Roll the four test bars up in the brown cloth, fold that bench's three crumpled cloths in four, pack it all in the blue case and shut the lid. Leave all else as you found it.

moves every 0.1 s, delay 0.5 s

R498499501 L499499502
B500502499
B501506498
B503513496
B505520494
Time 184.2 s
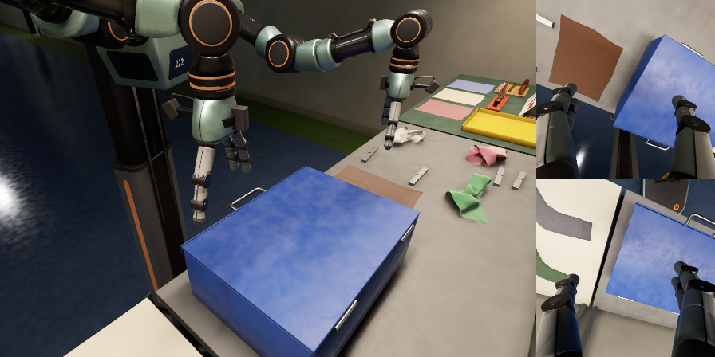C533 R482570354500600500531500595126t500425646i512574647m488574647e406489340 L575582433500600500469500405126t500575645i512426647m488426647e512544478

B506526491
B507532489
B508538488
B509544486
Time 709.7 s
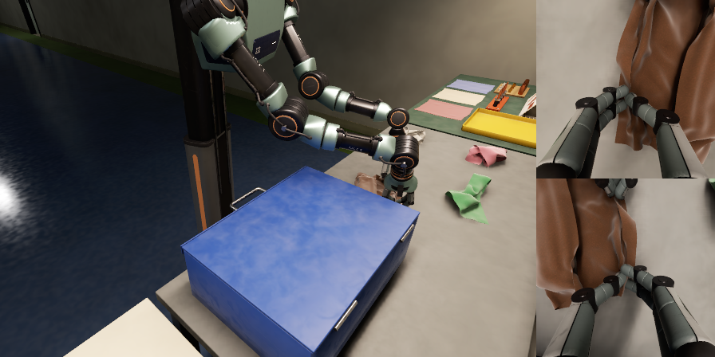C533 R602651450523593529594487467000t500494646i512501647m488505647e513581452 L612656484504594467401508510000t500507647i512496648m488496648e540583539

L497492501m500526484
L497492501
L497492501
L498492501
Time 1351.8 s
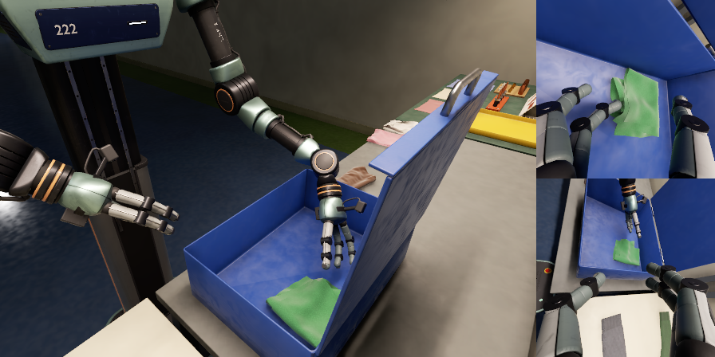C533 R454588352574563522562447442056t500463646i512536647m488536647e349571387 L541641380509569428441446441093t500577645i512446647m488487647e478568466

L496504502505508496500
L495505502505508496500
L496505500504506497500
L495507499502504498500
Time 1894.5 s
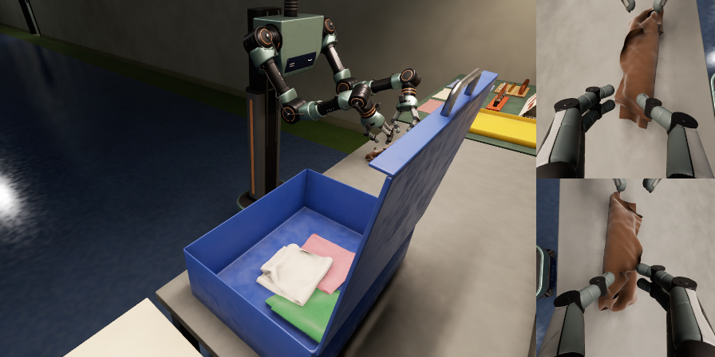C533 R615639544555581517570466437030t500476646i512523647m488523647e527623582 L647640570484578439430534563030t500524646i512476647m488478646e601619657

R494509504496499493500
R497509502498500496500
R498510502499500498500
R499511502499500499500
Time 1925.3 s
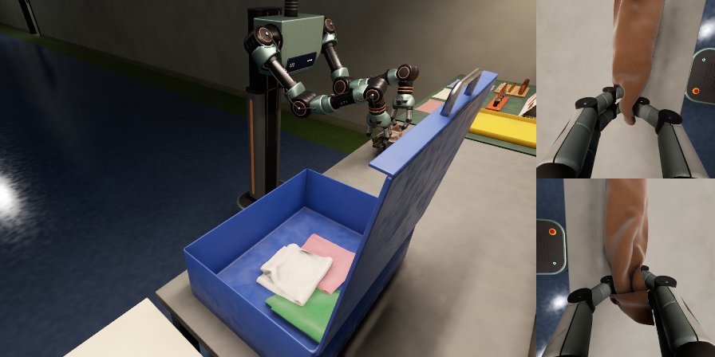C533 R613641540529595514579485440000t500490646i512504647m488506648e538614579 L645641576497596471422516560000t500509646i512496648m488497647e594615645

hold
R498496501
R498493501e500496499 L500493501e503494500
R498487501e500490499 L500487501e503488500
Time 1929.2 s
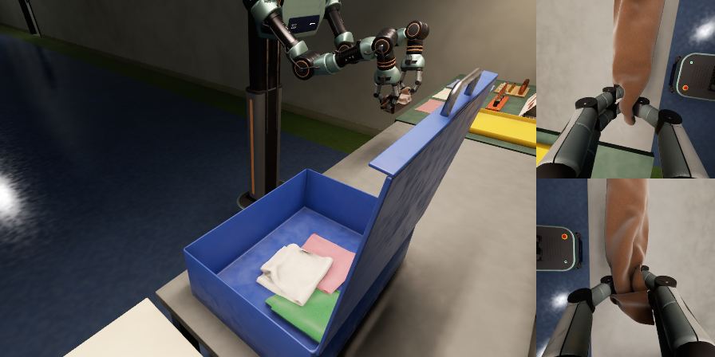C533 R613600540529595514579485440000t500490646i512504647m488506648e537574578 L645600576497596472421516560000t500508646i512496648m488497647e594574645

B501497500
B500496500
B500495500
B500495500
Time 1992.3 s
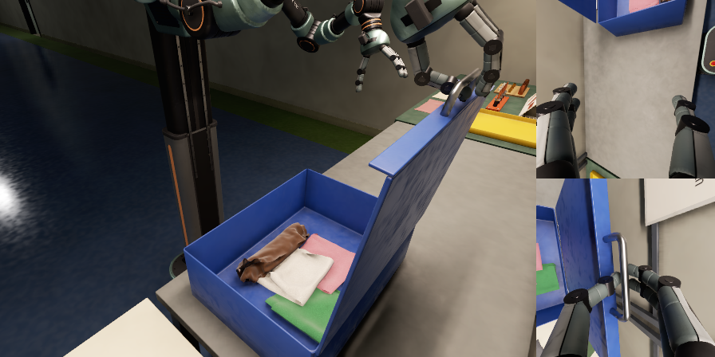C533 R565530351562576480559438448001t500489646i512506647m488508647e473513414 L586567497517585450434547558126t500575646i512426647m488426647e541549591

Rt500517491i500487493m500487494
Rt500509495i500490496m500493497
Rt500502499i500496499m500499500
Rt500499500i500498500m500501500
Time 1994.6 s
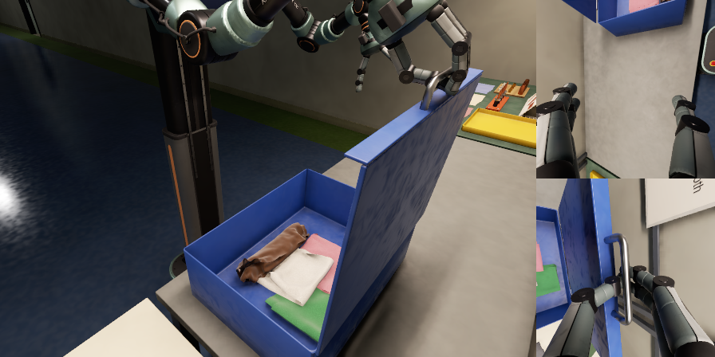C533 R560530356565573478556435449000t500497644i512500646m488501645e470525416 L586567497517585450434547558126t500575646i512426647m488426647e541549591

Ri500485492
Rt500517490
hold
R496498502
R492498506499500499500
R488498509498500498500
R486498511498499497500
R486498512498499497500
R486498512
R486498512499500498500
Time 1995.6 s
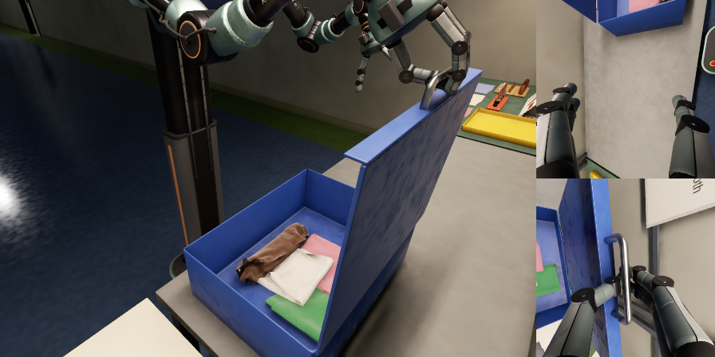C533 R559530357565572477556434449000t500497644i512500646m488501645e469527417 L586567497517585451434547558126t500575646i512426647m488426647e541549591

R485499512498500497500m500488493
R485499513498500497500
R484499514498499497500
R483500514498499497500
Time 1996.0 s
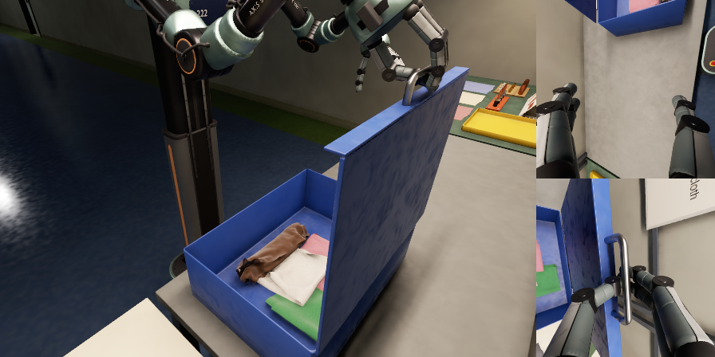C533 R554530361568569476554431452000t500496644i512500646m488501645e466535419 L586567497517585451434547558126t500575646i512426647m488426647e541549591

R483500515498499497500
R483500515498500497500
R483501516497500497500
R482502516497499497500
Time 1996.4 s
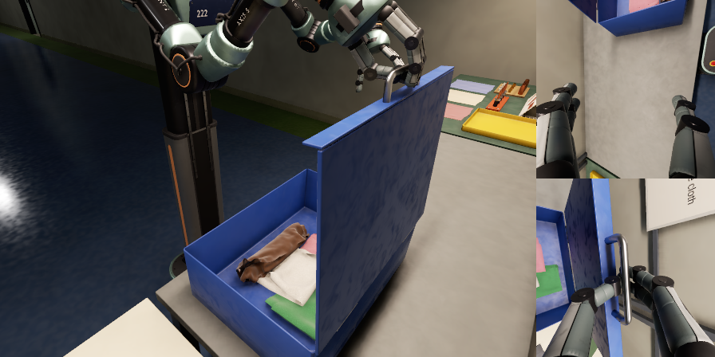C533 R549530366571566474551427454000t500496644i512500646m488500645e461542422 L586567497517585451434547558126t500575646i512426647m488426647e541549591

R481502517498499497500
R482502517498500497500
R481503517498500497500
R481504517498499497500
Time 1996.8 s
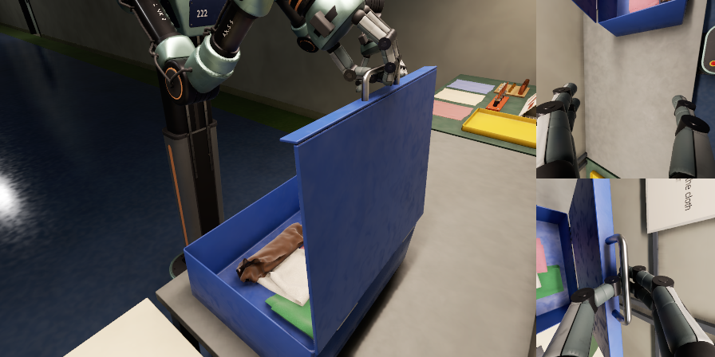C533 R542532371574562472548423457000t500496644i512500646m488500645e455550426 L586567497517585451434547558126t500575646i512426647m488426647e541549591

R481504518498499498500
R480505519498499498500
R480506519498499497500
R481507518498499497500m500488494
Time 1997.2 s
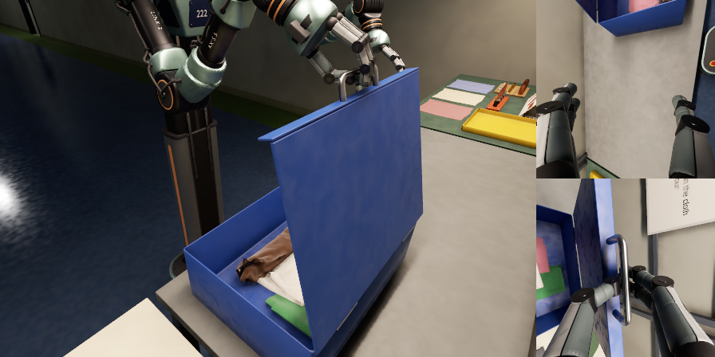C533 R535534378576557470544420459000t500496644i512500646m488500645e448557431 L586567497517585451434547559126t500575646i512426647m488426647e541549591

R480507519498499497500
R480508519498499497500
R480509519498499497500
R480510519498500497500
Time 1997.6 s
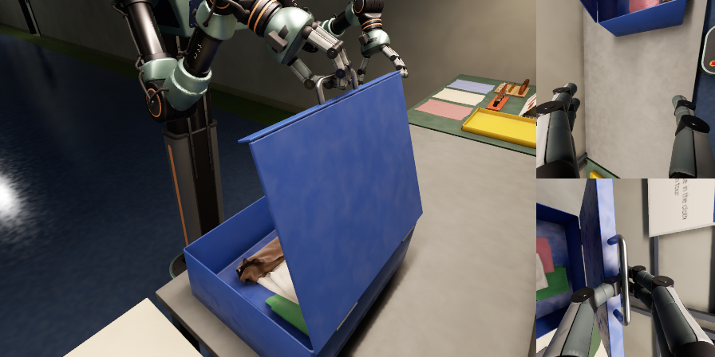C533 R528538384579554470542417462000t500496644i512500646m488500645e438564436 L586567497517585451434547559126t500575646i512426647m488426647e541549591

R481510519498500498500
R481510519499499498500
R481511519499499498500
R481512519499499498500
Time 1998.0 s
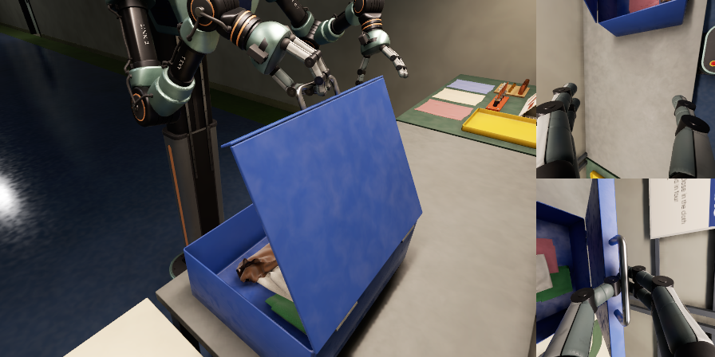C533 R521543390581549469539414465000t500496644i512499646m488500645e425569441 L586567497517585451434547559126t500575646i512426647m488426647e541549591

R481513519499499498500
R482514519499499498500
R482514518499499498500
R483514518499499498500
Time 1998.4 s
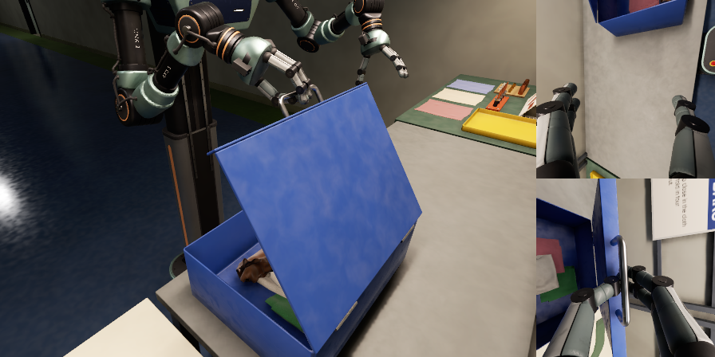C533 R514549396583546469536413467000t500495644i512499646m488500645e412571448 L586567496517585451434547559126t500575646i512426647m488426647e541549591

R483515517t500519489
R483516517
R483516517499500500500
R484516517
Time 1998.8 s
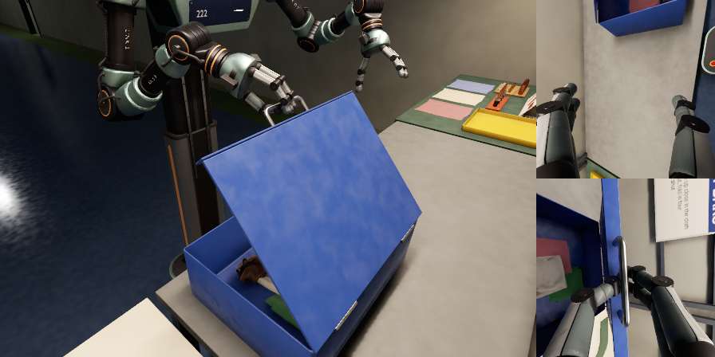C533 R508556402585543469534411469000t500495644i512499646m488500645e398570456 L586567496517585451434547559126t500575646i512426647m488426647e541549591

R484517516
R484518516499501500500
R485518516
R486518515499501500500
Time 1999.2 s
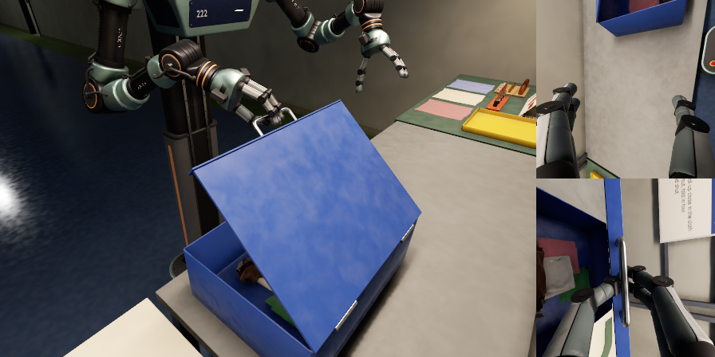C533 R502564407585542469533411470000t500495645i512500646m488500645e387568463 L586567496517585451434547559126t500575646i512426647m488426647e541549591

R486518514
R486519514500501501500
R487520514
R488520513500501501500i500484491
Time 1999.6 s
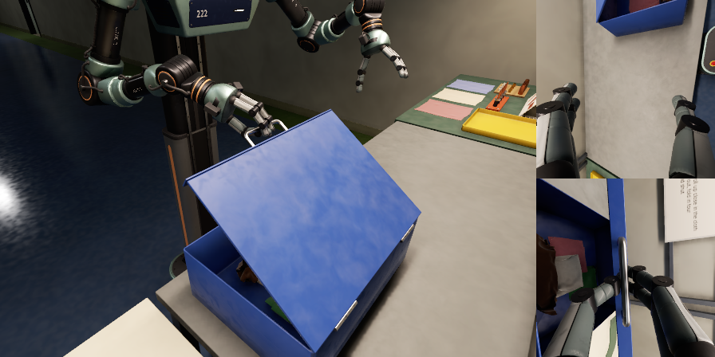C533 R497573412585541467532410471000t500495645i512500646m488499645e381565473 L586567496517585451434547559126t500575646i512426647m488426647e541549591

R488520512500501502500
R488520512
R489520511
R489520511500501501500
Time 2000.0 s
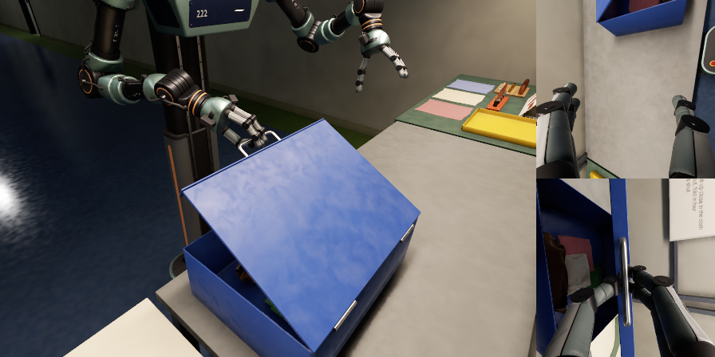C533 R494582415585541466532410471000t500495645i512500646m488499645e378562481 L586568496517585451434547559126t500575646i512426647m488426647e541549591

R489520511
R490520510501500502500
R490519510
R491519509
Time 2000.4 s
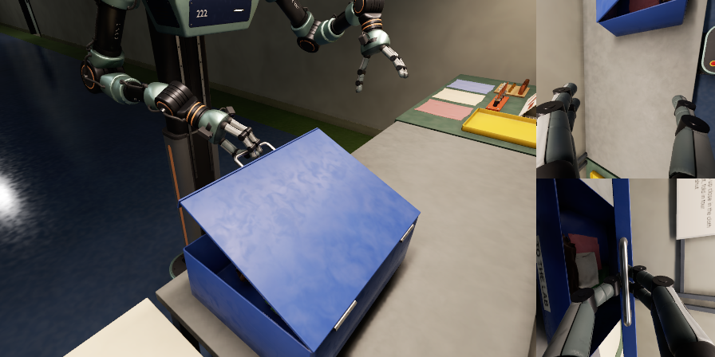C533 R491590417584542465532410470000t500495645i512500646m488500645e378561486 L586568497517585451434547559126t500575646i512426647m488426647e541549591

R491520509
R491519509
R492518508501499502500
R492518508
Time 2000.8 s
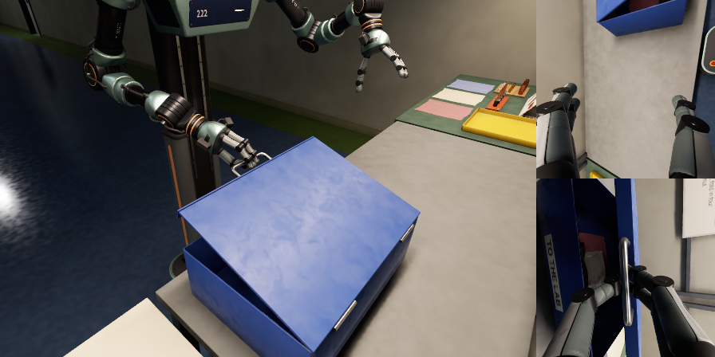C533 R489598419583543464533411470000t500496644i512501647m488500645e378560489 L586567497517585451434547558126t500575646i512426647m488426647e541549591

R492517507
R493517507501500501500
R493516507
R493513507
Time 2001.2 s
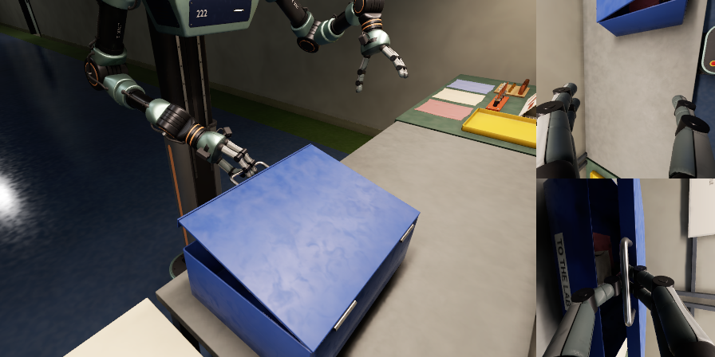C533 R488606420583543465533411470000t500496644i512501647m488500645e379560490 L586567497517585451434547558126t500575646i512426647m488426647e541549591

R494508506
hold
hold
R495504503
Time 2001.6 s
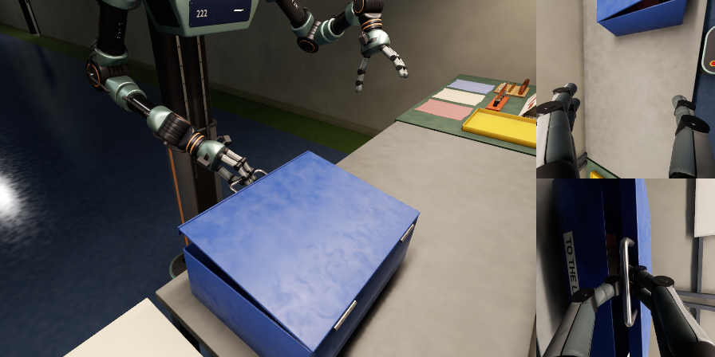C533 R487612421583543465533411469000t500496644i512501647m488500645e380561490 L586567497517585451434547558126t500575646i512426647m488426647e541549591

R496505501
R496507501
R496509501
R496511501
R495511502
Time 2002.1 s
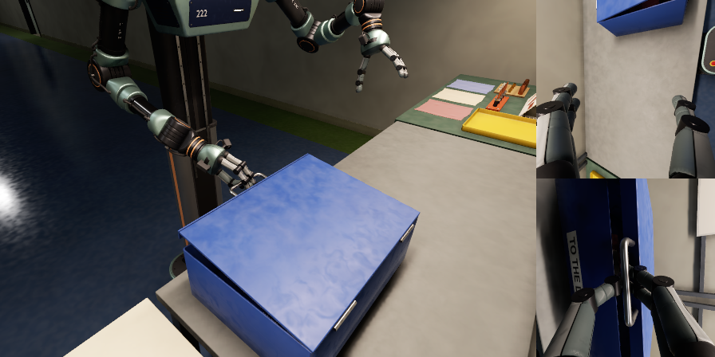C533 R487614421583543465533411469000t500496644i512501647m488500645e380561490 L586567497517585451434547558126t500575646i512426647m488426647e541549591

R496511502
R496511502
R496509502
R496509502
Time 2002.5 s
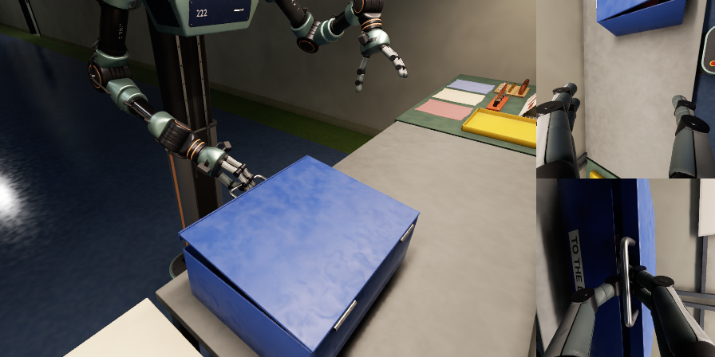C533 R487616421583544465534411469000t500497644i512500646m488500645e381562489 L586567497517585450434547558126t500575646i512426647m488426647e541549590

R496508501
R496507501
R496506502
R496506502
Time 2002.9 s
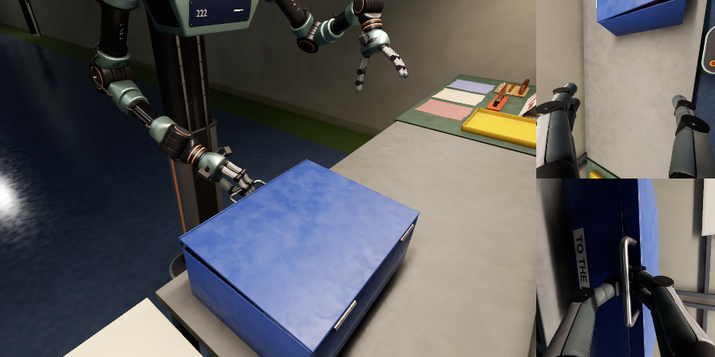C533 R486620421583544465534411469000t500497644i512500646m488500645e382563489 L586567497517585450434547558126t500575646i512426647m488426647e541549590

R496505502
hold
hold
R496502502
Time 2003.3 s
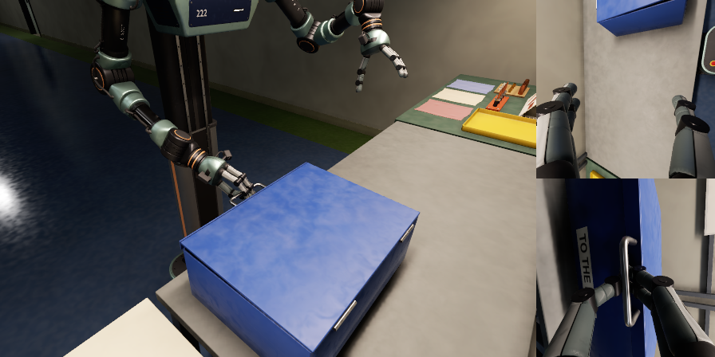C533 R486623421583544465534411469000t500497644i512500646m488500645e383563488 L586567497517585450434547558126t500575646i512426647m488426647e541549590

hold
hold
R496503502
R496504502
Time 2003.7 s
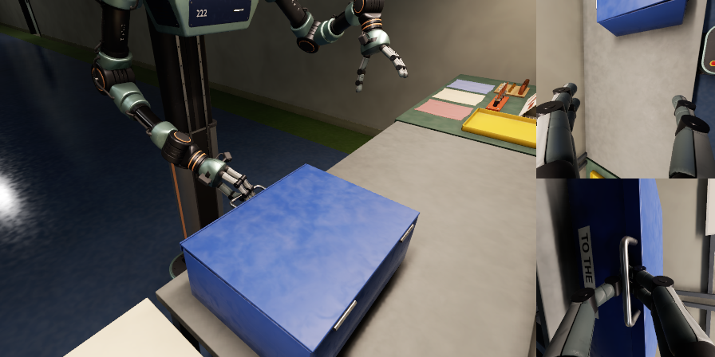C533 R486624421583544465534411469000t500497644i512500646m488500645e384563488 L586567497517585450434547558126t500575646i512426647m488426647e541549590

R496504502
R496504502
R496505502
R496505502
hold
R496503501
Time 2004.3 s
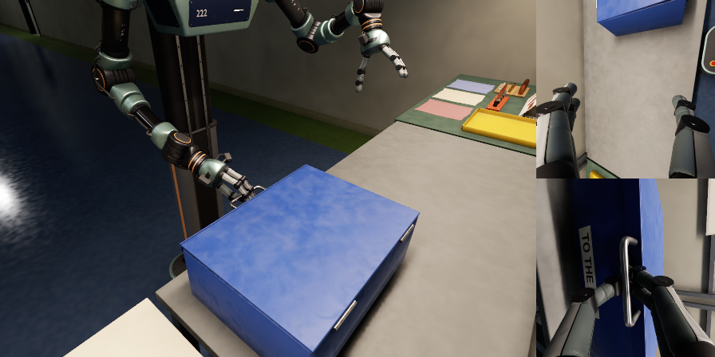C533 R486625421583544465534411469000t500497644i512500646m488500645e384564488 L586567497517585450434547558126t500575646i512426647m488426647e541549590

hold
hold
hold
R497502502t500507497i500495497m500496498
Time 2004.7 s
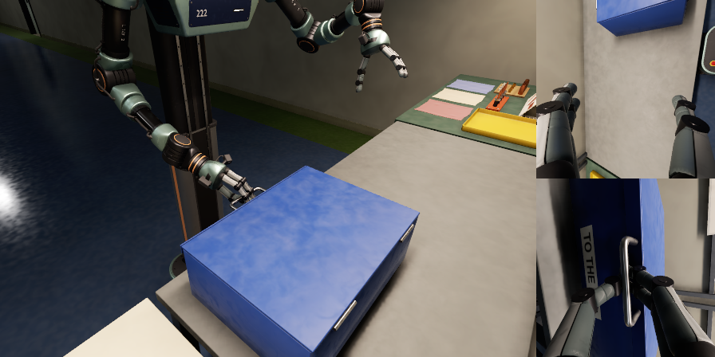C533 R486626421583544465534411469000t500497644i512500646m488500645e384564488 L586567497517585450434547558126t500575646i512426647m488426647e541549590

Rt500497501i500503500m500503501
Rt500489501i500512500m500511501
Rt500481501i500519500m500517501
Rt500484501i500517500m500518501
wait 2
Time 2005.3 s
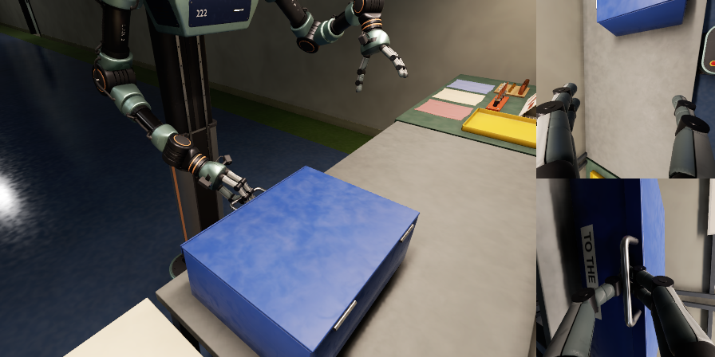C533 R486626421583544465534411469000t500497644i512501647m488501645e384564488 L586567497517585450434547558126t500575646i512426647m488426647e541549590

R499499500
Rt500499500
R498498500
R498498500
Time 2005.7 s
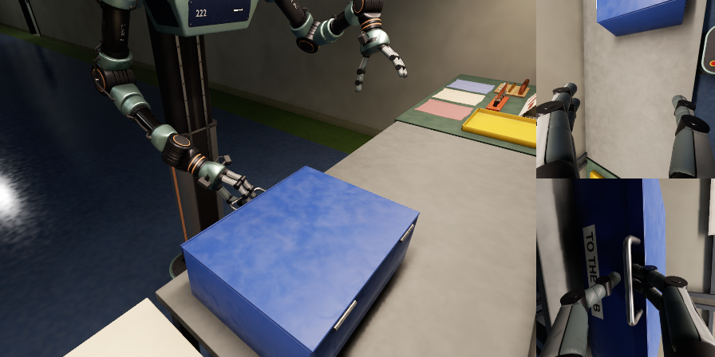C533 R486627421583544465534411469020t500480645i512518647m488517647e384564488 L585567497517585450434547558126t500575646i512426647m488426647e541549590

R498498501
R497498501
R497498501
R496498501
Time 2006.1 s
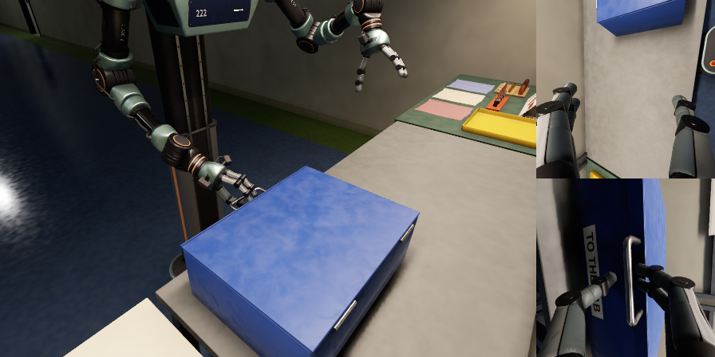C533 R486627421583544465534412469025t500478645i512521647m488520647e384564488 L586567497517585450434547558126t500575646i512426647m488426647e541549590

R496498502
hold
hold
R499499500
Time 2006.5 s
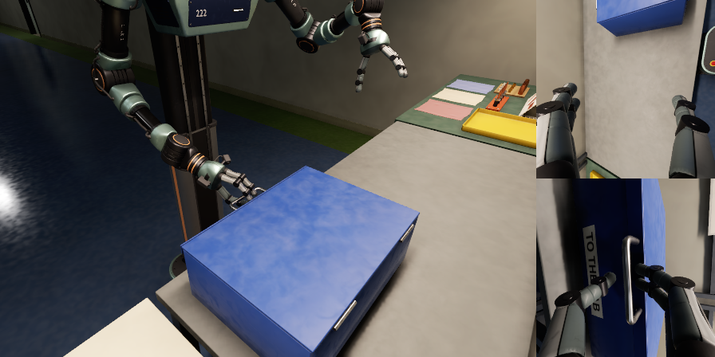C533 R485626421583544465534411469026t500478645i512521647m488521647e383563488 L586567497517585450434547558126t500575646i512426647m488426647e541549590

hold
hold
hold
hold
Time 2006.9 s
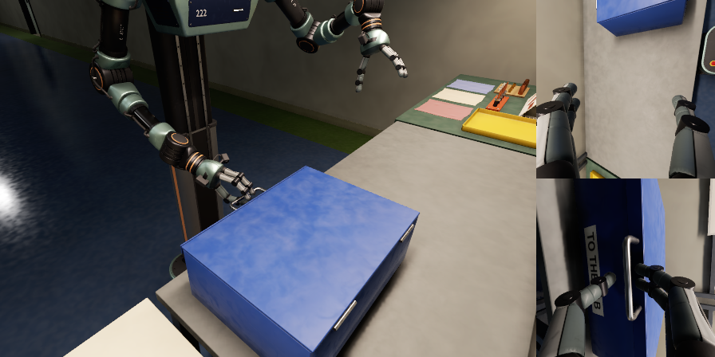C533 R484626422583544465534412469026t500478645i512521647m488521647e383563488 L586567497517585450434547558126t500575646i512426647m488426647e541549590

R499500500
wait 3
R496497502
R492495503
R489494504
R489495504
R490495504
R490494504
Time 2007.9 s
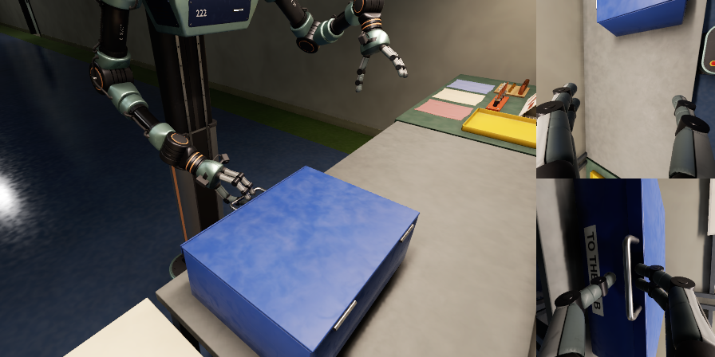C533 R484626422583544465534411469026t500478645i512521647m488521647e382563488 L586567497517585450434547558126t500575646i512426647m488426647e541549590

R490494504
R491495504
R494497503
R497498501500500500500
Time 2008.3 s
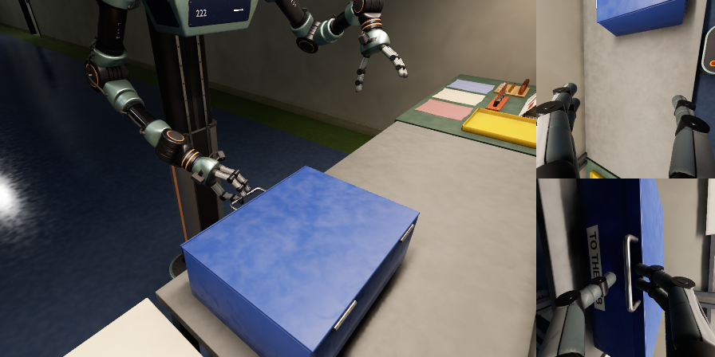C533 R481624423583545465535412469026t500478645i512521647m488521647e378560489 L586567497517585450434547558126t500575646i512426647m488426647e541549590

hold
hold
R494494499t500496500i500504500m500504500
R489489498t500487500i500513500m500513500
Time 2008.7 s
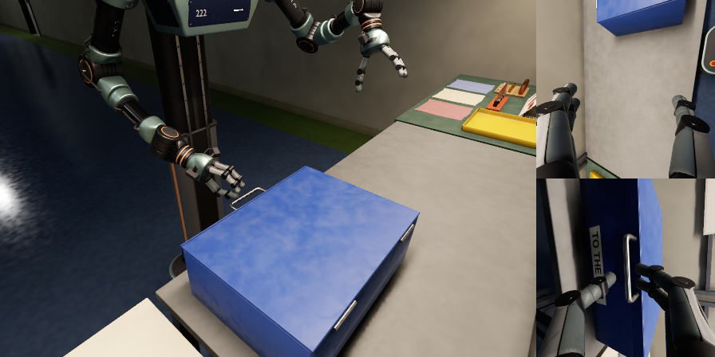C533 R477622425583545465535412469026t500478645i512521647m488521647e375558490 L586567497517585450434547558126t500575646i512426647m488426647e541549590

R486486497t500480500i500520500m500520500
R487485496t500475500i500526500m500526500
R487485495501500501500t500473500i500528500m500528500
R489484493501501502500t500472500i500528500m500528500
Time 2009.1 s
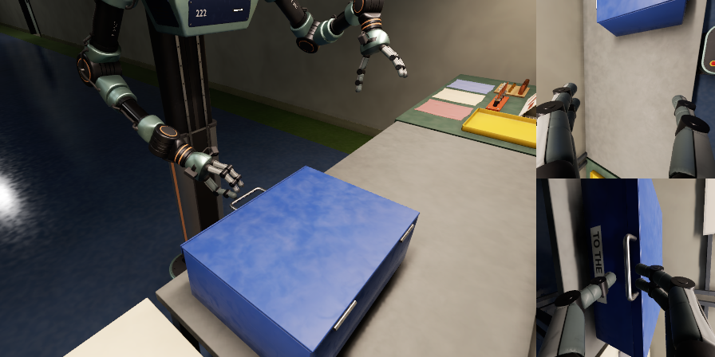C533 R477621425582545465535412469026t500478645i512521647m488521647e373557489 L586567497517585450434547558126t500575646i512426647m488426647e541549590

R491484492501501503500t500474499i500526499m500526499
R493485492502501503500
R493484491503502504500t500492500i500509499m500509499
R493483489503502504500t500497500
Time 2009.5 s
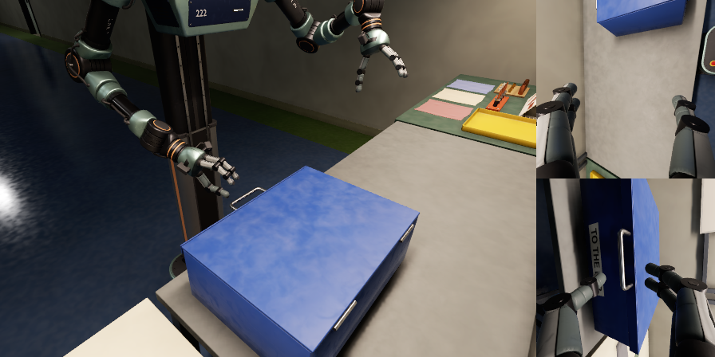C533 R472616424582545466535412469071t500455646i512543647m488543647e365553485 L585567497517585450434547558126t500575646i512426647m488426647e541549590

R493482488502502505500
R492481487503503505500
R492479486503503505500
R492479486503503506500
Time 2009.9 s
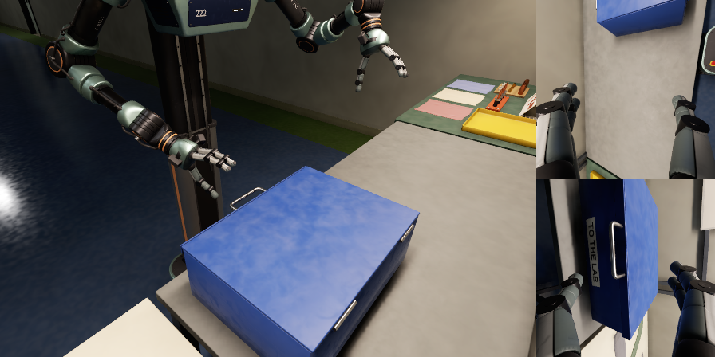C533 R468610420580550466539414466126t500426645i512573647m488573647e358548477 L586567497517585450434547558126t500575646i512426647m488426647e541549590

R493480487503503506500
R495486492
R498494497
hold
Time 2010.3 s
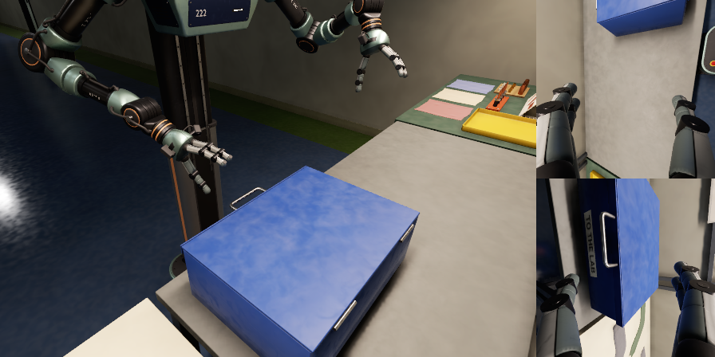C533 R465602415575557466544419461126t500425645i512574646m488574646e351540460 L585567497517585450434547558126t500575646i512426647m488426647e541549590

hold
hold
hold
hold
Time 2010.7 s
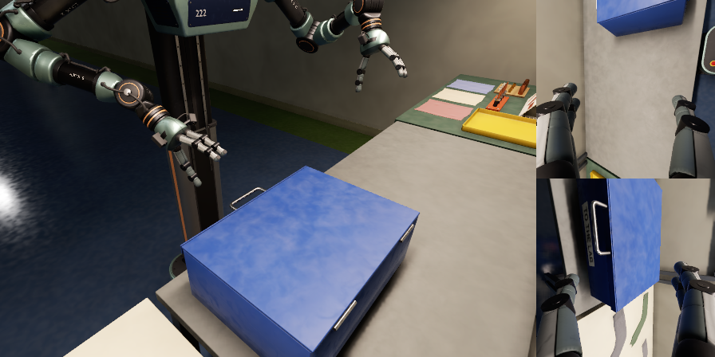C533 R463596410570563466548423458126t500424645i512574646m488574646e349529442 L585567497517585451434547558126t500575646i512426647m488426647e541549590

hold
hold
hold
hold
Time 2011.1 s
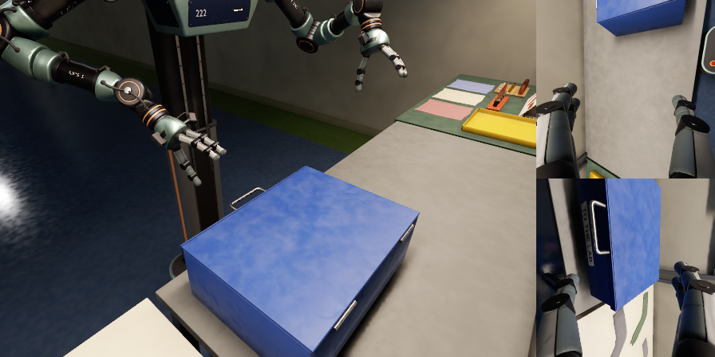C533 R463596411570563466548423458126t500424645i512574646m488574646e349530443 L585567497517585450434547558126t500575646i512426647m488426647e541549590

hold
hold
hold
hold
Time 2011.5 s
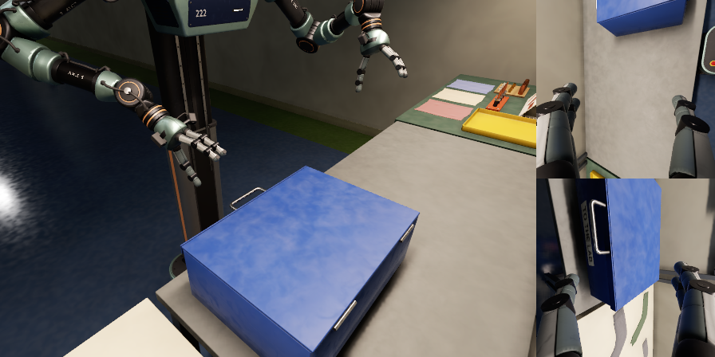C533 R463596411570563466548423458126t500424645i512574646m488574646e349530443 L585567497517585451434547558126t500575646i512426647m488426647e541549590

hold
hold
hold
hold
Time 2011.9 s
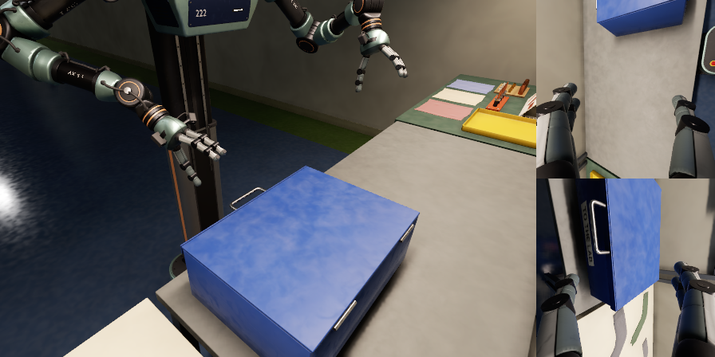C533 R463596411570563466548423458126t500424645i512574646m488574646e349530443 L585567497517585450434547558126t500575646i512426647m488426647e541549590

hold
hold
hold
hold
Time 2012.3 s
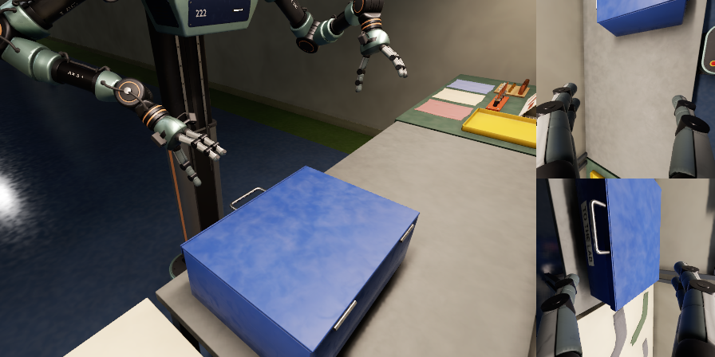C533 R463596411570563466548423458126t500424645i512574646m488574646e349530443 L585567497517585451434547558126t500575646i512426647m488426647e541549590

done
